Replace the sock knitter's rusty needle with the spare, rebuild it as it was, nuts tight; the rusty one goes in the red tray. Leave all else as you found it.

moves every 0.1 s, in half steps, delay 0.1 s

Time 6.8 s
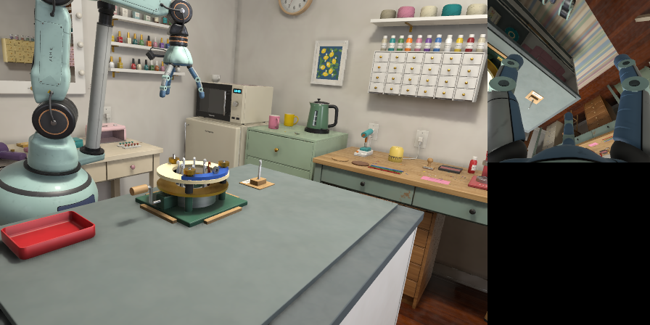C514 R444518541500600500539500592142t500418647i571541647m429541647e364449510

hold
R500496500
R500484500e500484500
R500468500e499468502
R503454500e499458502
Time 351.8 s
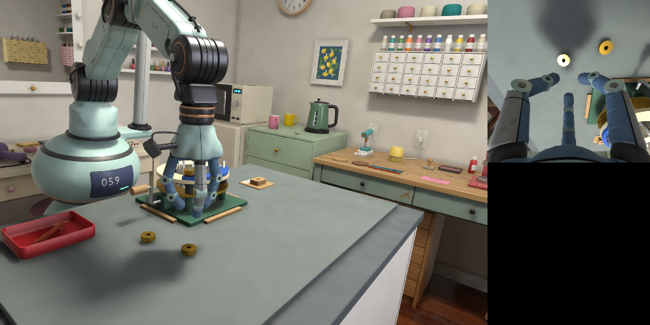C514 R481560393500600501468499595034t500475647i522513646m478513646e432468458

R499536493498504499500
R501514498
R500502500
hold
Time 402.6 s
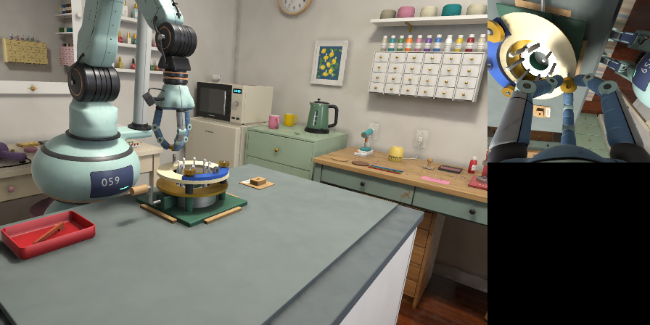C514 R458545463500600500449500586021t500482646i516509647m483509647e407425503

hold
R503504499
R503508499
R500508500
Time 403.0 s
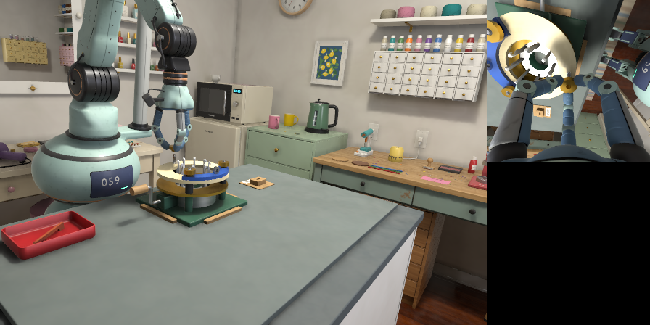C514 R458546463500600500450500586021t500482646i516509647m483509647e407426503

R500506500
R500510500
R500514500
hold
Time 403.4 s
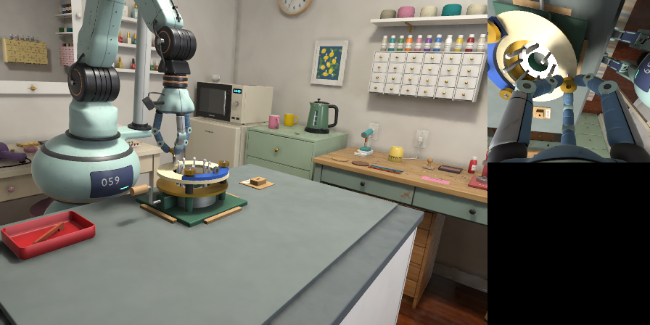C514 R458548463500600500450500586021t500482646i516509647m483509647e408426502

hold
R500500500
hold
R500502500
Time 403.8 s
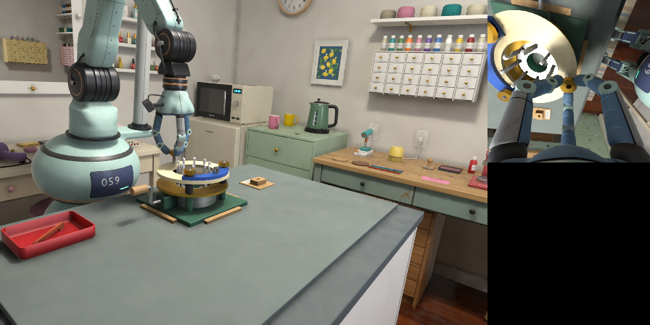C514 R458549463500600500450500586021t500482646i516509647m483509647e409426502

R500508500
R500514500
R500518500
R500518500
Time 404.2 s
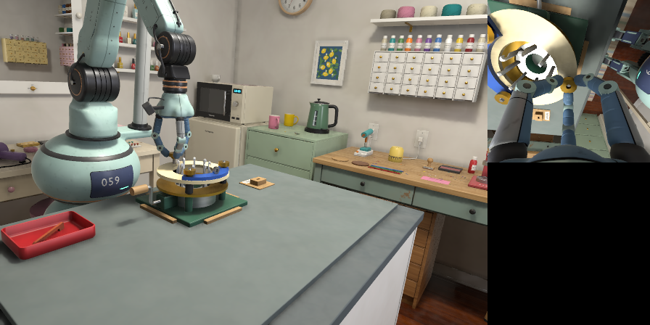C514 R458551463500600500450500586021t500482646i516509647m483509647e410427501

R500512500
R500506500500506500500
R500502500500530500500
R500502500500558500500
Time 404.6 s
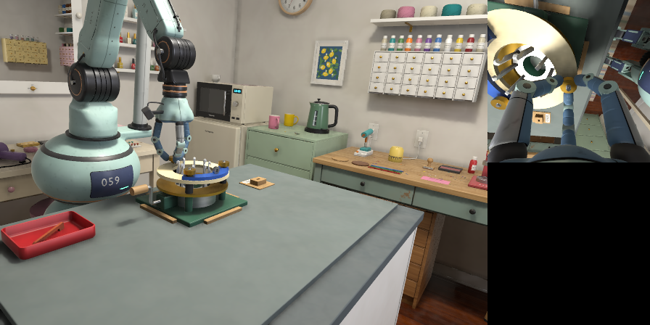C514 R458553463500600500453500588021t500482646i516509647m483509647e411428500

R500502500500572500500t500502501i498500500m504499500
R500502500500574500500t500503501i497500499m505498499
R500502500500572500500t500505501m507497499
R500502500500574500500t500506499i494499497m509495497
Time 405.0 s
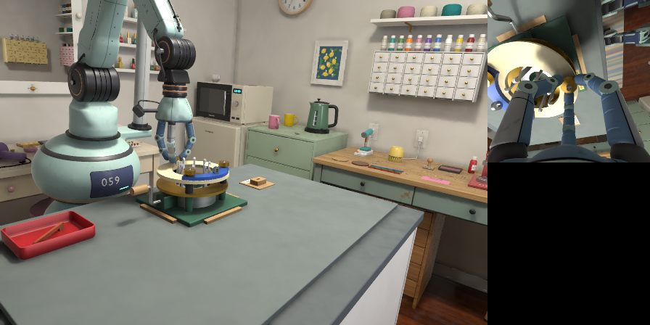C514 R458553463500600500503500600023t500481648i517509647m483511648e411428500

R500502500500574500500t500507497i492498496m510493496
R500504500500572500500t500507495i489497496m511491494
R500504500500574500500
R502502501502568501500
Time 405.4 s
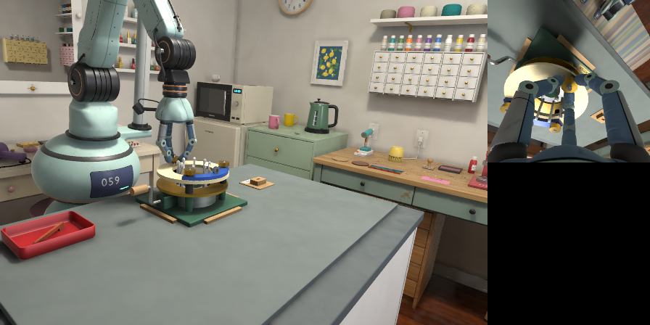C514 R458553463500600499554500584021t500482647i517510647m484511648e411428500

R500502500502544501500t500501500i497499500m501498499
Rt500502499i495498499m502497498
Rt500503499i493498498m503496497
Rt500505498i490497497m505494496
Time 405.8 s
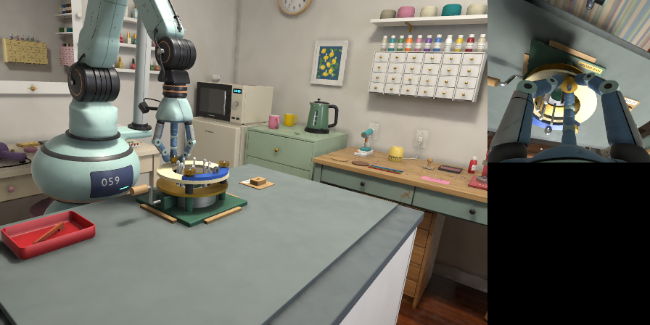C514 R458553463500600500574500567023t500481647i517509648m483510647e411428500

R501502498t500504498i492498497m505495497
Rt500501499i498499499m502499499
Rt500499500i502500500m499501501
Rt500497500i504502500m497502500
R501498498t500497500
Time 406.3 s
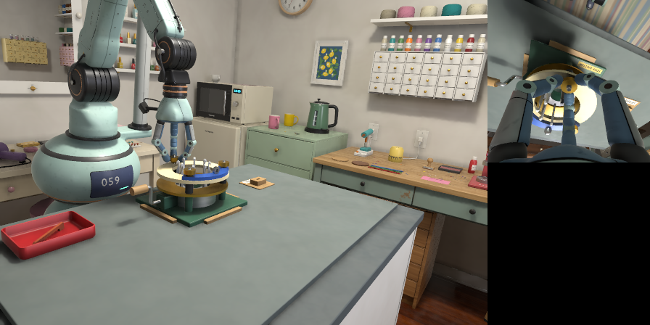C514 R458553463500600500574500567024t500481647i518509647m482511647e411428500

R502480501m499501500
R501464503
R501472503i499500500m501500500
R500488500t500501500m501499500
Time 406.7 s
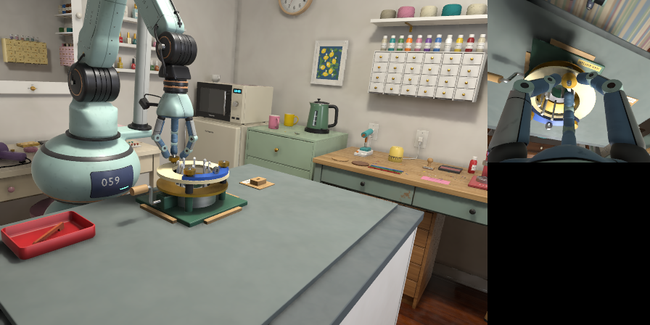C514 R458549463500600500574500567030t500478647i521511647m480512647e409427502

hold
Ri499500500
R500502500500494500500t500506500i494497499m505497500
R500500500500466500500
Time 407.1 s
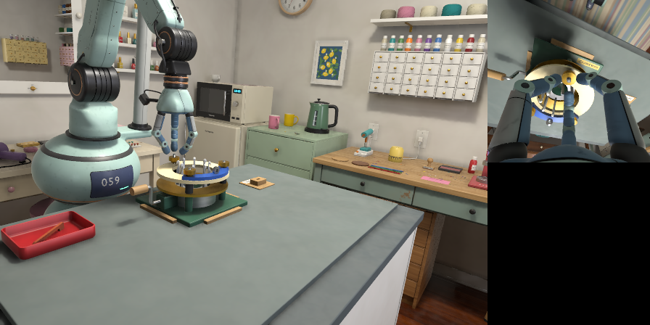C514 R458548463500600500574500567028t500479647i520511647m481511647e408426502

R500500500500434500500t500506500i494497500m505497500
R500500500500418500500t500502500i497499500
R500500500500422500500t500508496i490495495m510494495
R500500500500450500500t500502499i498499499m502499499
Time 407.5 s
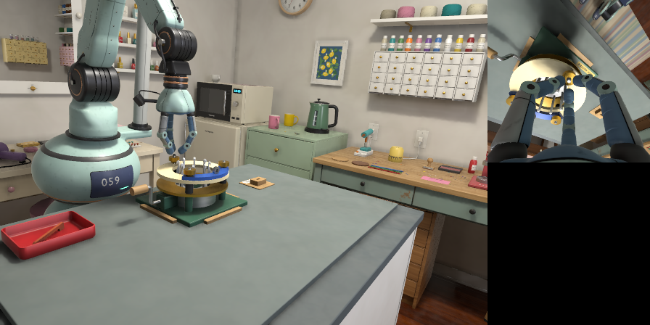C514 R458548463500600500542500591015t500485647i514508647m486508647e409426502

Rt500507497i492495495m508495495
Rt500510495i487492492m513492492
Rt500512493i485491490m515491490
Rt500495503i506504504m494503504
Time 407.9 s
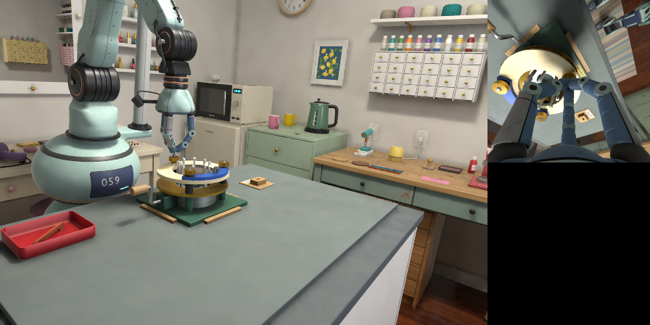C514 R458548463500600500521500598000t500492644i506503643m494503643e409426502

Ri506504504m495504504
Ri505503503m495503503
hold
hold
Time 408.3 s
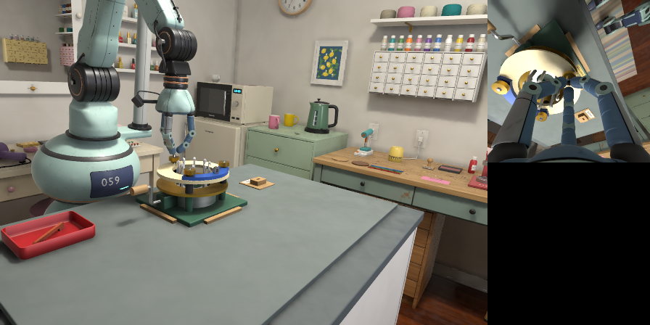C514 R458548463500600500521500598009t500488647i511506646m489506646e409426502

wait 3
R500512500
R500522500498506499500
R500518500498544499500
R499506502501586498500
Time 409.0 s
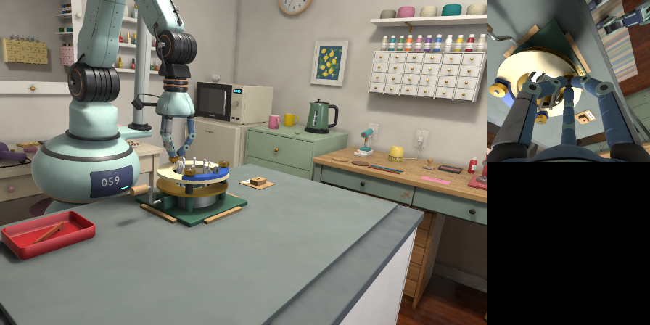C514 R458550463500600500522500597009t500487647i511506646m489506646e410427501

R500506500503608499500
R500506500502612501500i500502501
R500506500500612500500i500503502
R500506500500612500500m498500502
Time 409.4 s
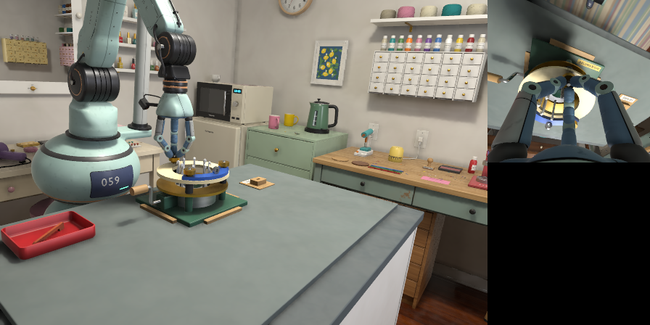C514 R458550463500600500581500559009t500487647i511505646m490507646e410427501

R500506500502612501500
R500506500502612501500i501504502
R500506500500612500500
R500506500500610500500t500500499i501505501m498500501
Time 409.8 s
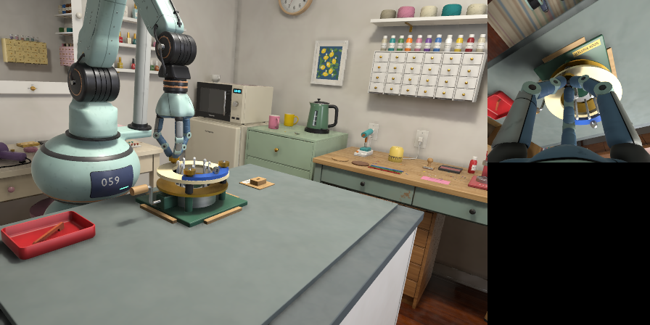C514 R458550463500600500598500480008t500487647i510504646m490506646e410427501

R500506500501612498500m497500501
R500506500503612499500i502505501
R500506500503612499500t500501500i503504502
R500506500502610501500
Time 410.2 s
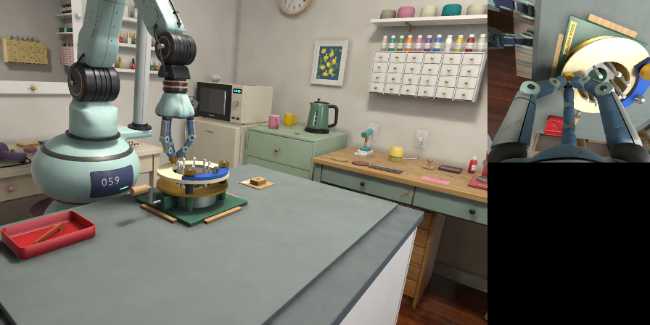C514 R458550463500600500552500415009t500486646i510507646m489506646e410427501

R500506500500612500500
R502506501500610500500
R501506503501614498500i504503502m497501502
R500506500501614498500m497500502
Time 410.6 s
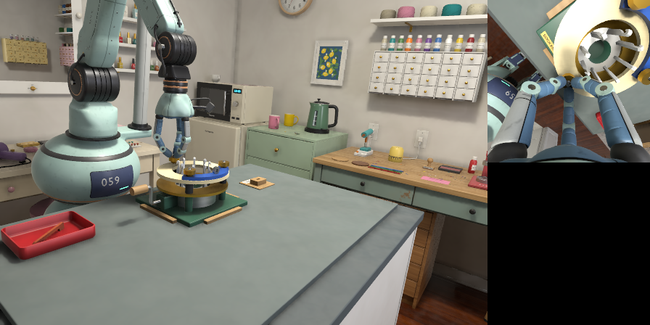C514 R458550463500600500475500403010t500487647i510507646m489507646e410427501

R500506500503610499500
R502508501502612501500i504502502
R502508501500612500500
R502508501500610500500i504501502
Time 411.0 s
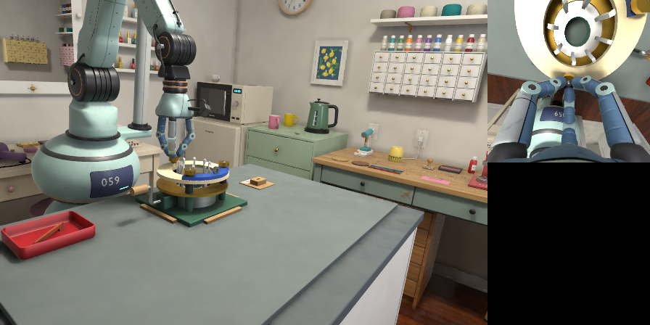C514 R458550463500600500411500454010t500487647i510508646m489507646e410427501

R502508501501614498500
R500506500501604498500i504500502m496498502
R500498500500568500500
R503490499500518500500i504500502
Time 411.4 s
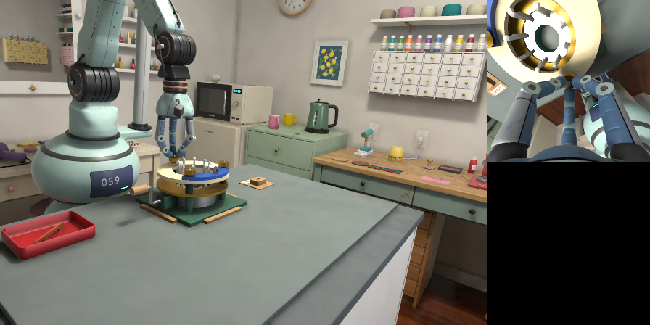C514 R458550463500600500405500531010t500487647i511507647m490507647e410427501

R502490501500460500500m497499501
R500494500500414500500i498499499m501501499
R500500500500394500500i497499498m503501498
R500500500500390500500
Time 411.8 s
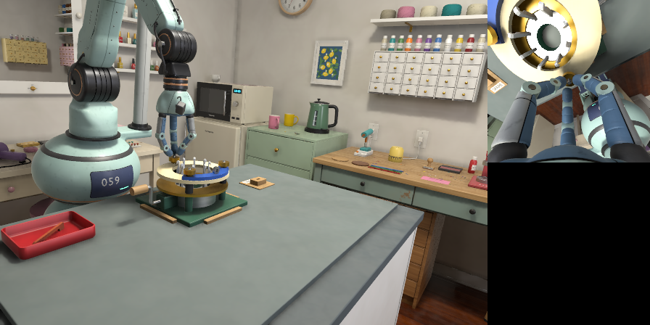C514 R458549463500600500400500510013t500487647i514507648m486506648e409426502

R500500500498388499500
R500500500498388499500
R500500500499392502500
R500500500499392502500
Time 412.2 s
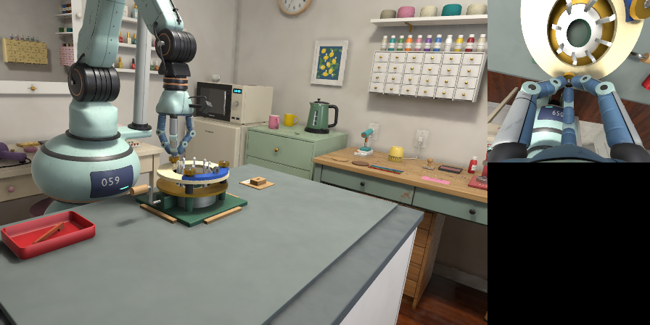C514 R458549463501600500426500433010t500487646i512506647m489506646e409426502

R500502500500390500500
R498500499500388500500
R498500499500390500500
R500500500500390500500
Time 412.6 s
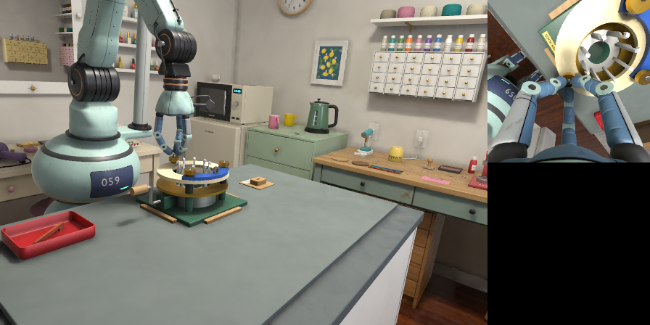C514 R458549463500600500497500400010t500487646i512506647m489506646e409426502

R502500501499390502500
R500500500499390502500
R500500500500390500500
R500500500500390500500
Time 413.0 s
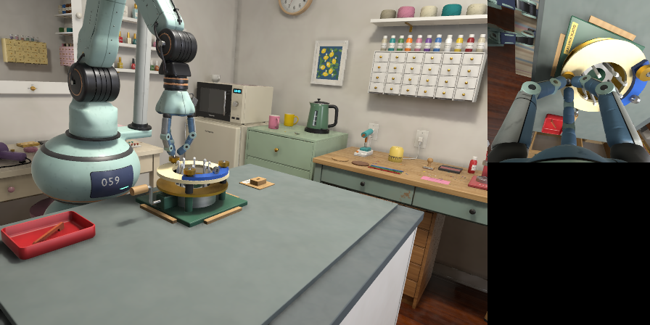C514 R458549463500600500572500430010t500487646i512506647m489506646e409426502

R500500500500388500500
R500500500500388500500
R500500500498390499500
R500500500498388499500
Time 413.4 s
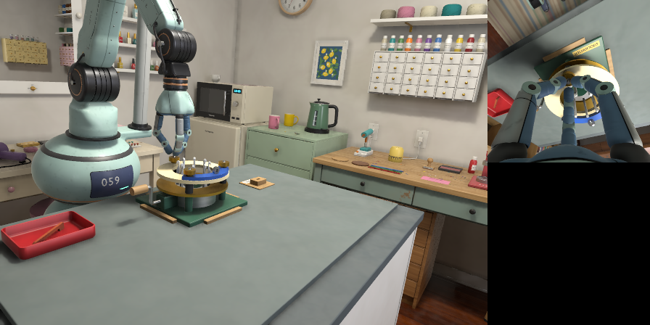C514 R458549463500600500600500504010t500487646i512506647m489506646e409426502

R500500500499390502500
R500502500499390502500
R500502500500390500500
R500500500500398500500
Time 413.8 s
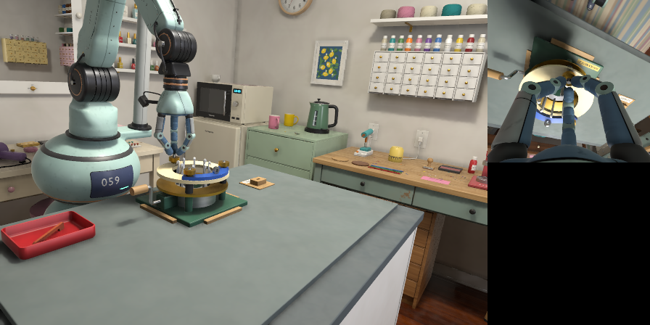C514 R458549463500600500565500576010t500487646i512506647m489506646e409426502

R500500500498436499500
hold
hold
hold
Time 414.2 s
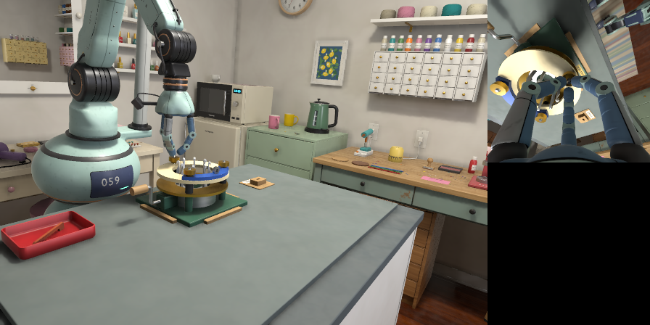C514 R458549463501600500520500598010t500487646i512506647m489506646e409426502

R500508500
R500516500500508500500
R500514500502546501500
R500506500500586500500
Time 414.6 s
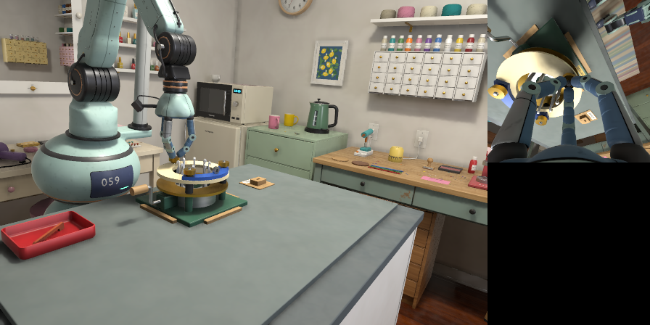C514 R458550463500600500526500596009t500487647i511506646m489506646e410427501

R500506500500608500500m499500501
R500506500500610500500i500502501
R500506500502612501500
R500506500502612501500
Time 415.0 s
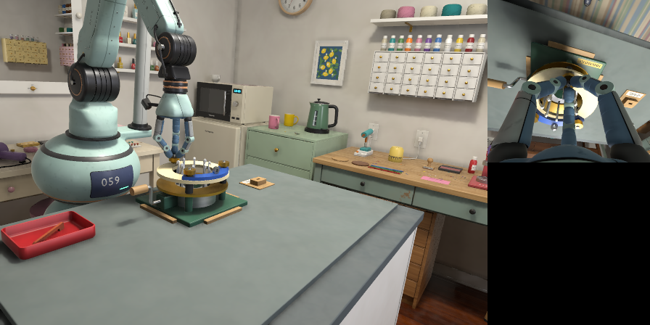C514 R458551463500600500586500550009t500487647i511505646m489507646e410427501

R500506500500612500500
R500506500500612500500i500503502
R500506500501612498500m498500502
R500506500503614499500i500504502
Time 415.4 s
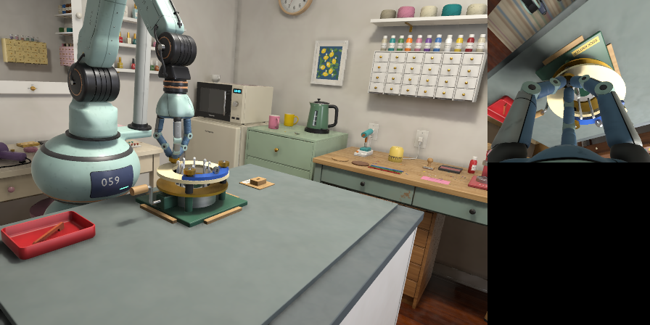C514 R458551463500600500596500472009t500487647i511505646m489507646e410427501

R500506500502614501500
R500508500502612501500i501504501
R500508500500612500500i501505501m498500501
R500508500500612500500i502505501
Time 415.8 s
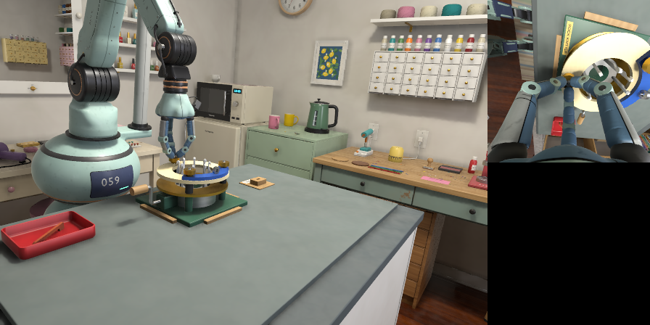C514 R458550463500600500544500410009t500487647i510505647m489507647e410427501

R500508500501612498500
R500508500501612498500
R502508501503610499500
R502508501503612499500m497500501
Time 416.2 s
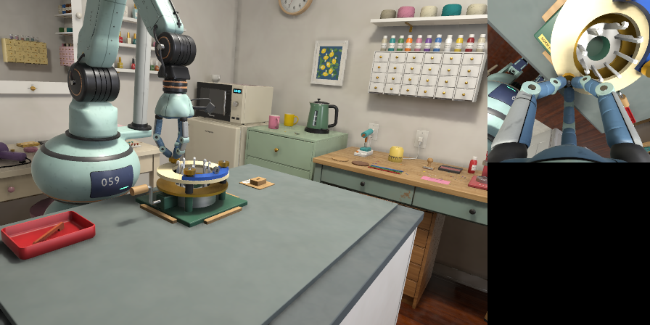C514 R458551463500600500465500406010t500487647i511507646m489507646e410427501

R502508501500614500500i502502501m497499501
R500508500500612500500i503502501
R500506500501612498500
R500506500501612498500i503502502
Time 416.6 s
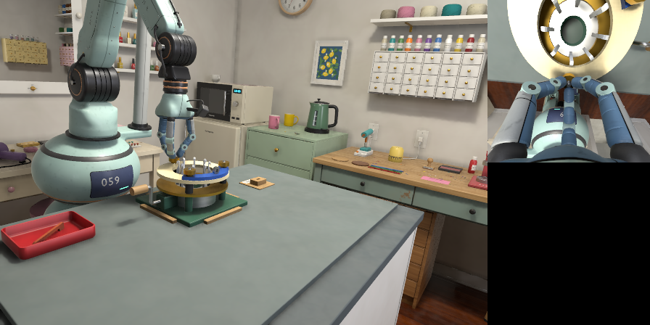C514 R458551463500600500407500462010t500487647i511508646m489507646e410427501

R502506501500612500500i503501502
R503506499500606500500
R503498499500568500500
R500490500500518500500m496498502
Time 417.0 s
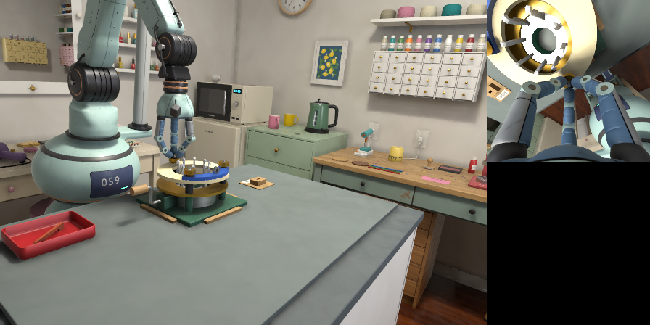C514 R458551463500600500407500537010t500487647i511507647m489507646e410427501

R500490500500460500500i502500501m499499501
R500494500500414500500i499499499m502500499
R500498500500394500500i498498499m503501499
R500500500500392500500
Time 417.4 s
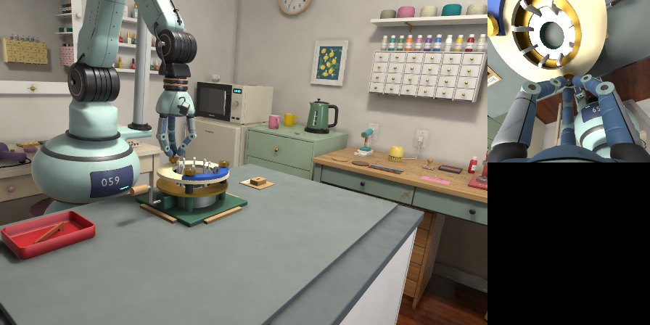C514 R458549463500600500400500500011t500487647i513508647m487506647e409427502

R500500500500390500500
R500500500500388500500
R500500500500390500500
R500500500500390500500
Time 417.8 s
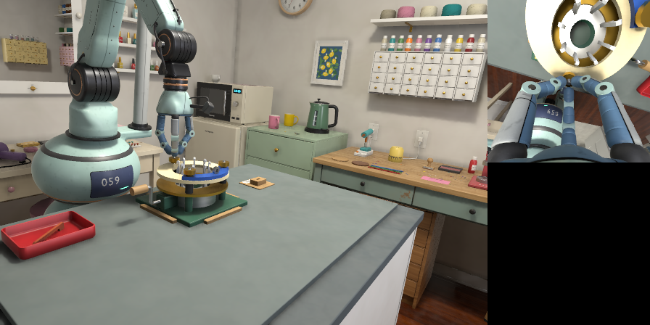C514 R458549463500600500432500427010t500487646i511506647m489507647e409426502

R500502500500390500500
R500502500500390500500
R500500500499388502500
R500500500497388501500
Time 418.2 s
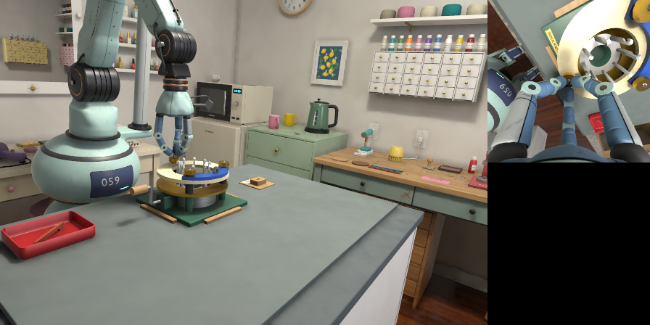C514 R458549463500600500508500400010t500487646i511506647m489507647e409427502

R500500500500390500500
R500500500500392500500
R500500500500392500500
R500500500500390500500
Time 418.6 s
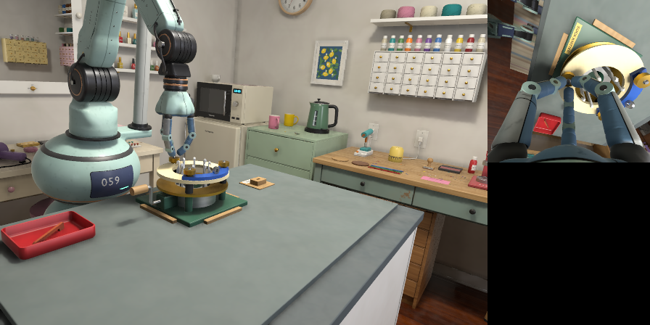C514 R458549463500600500578500438010t500487646i511506647m489507647e409426502

R500500500500390500500
R500500500499388502500
R500500500497388501500
R500500500500388500500
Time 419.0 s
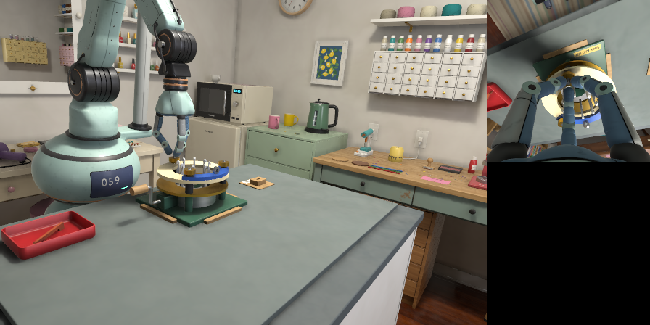C514 R458549463500600500599500515010t500487646i511506647m489507647e409426502

R500500500500390500500
R500500500500388500500
R500500500500390500500
R500500500498400499500
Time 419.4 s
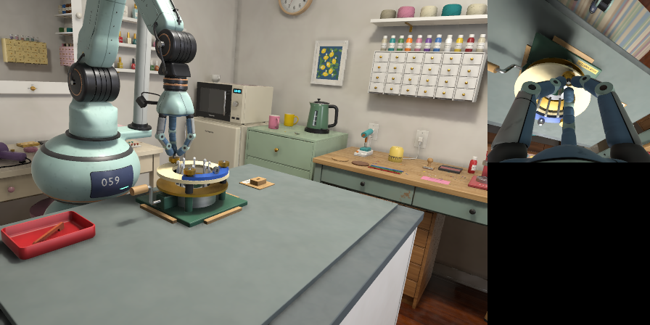C514 R458549463500600500556500583010t500487646i511506647m489507647e409426502

R500500500498438499500
R500500500499476502500
hold
R500500500500500500500
